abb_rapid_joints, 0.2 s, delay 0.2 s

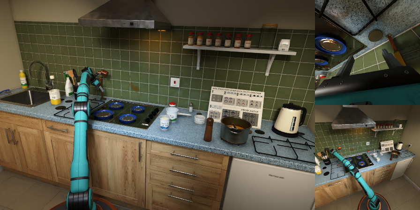R joints -48 39 38 -28 84 57, 807 680 131, 53 -9 -84, 17 98 0, 82. Base. Camera -440 -897 720, 77 53 -36, 58 -81 3
MoveAbsJ [-48.2,39.2,38.3,-27.6,84.1,56.7], vmax, fine, tool0;
g_MoveTo 82.2;
Set_base [0.0,0.0,0.0];

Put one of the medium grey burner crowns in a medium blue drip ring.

MoveAbsJ [-49.0,44.1,35.1,-28.0,82.8,58.2], vmax, fine, tool0;
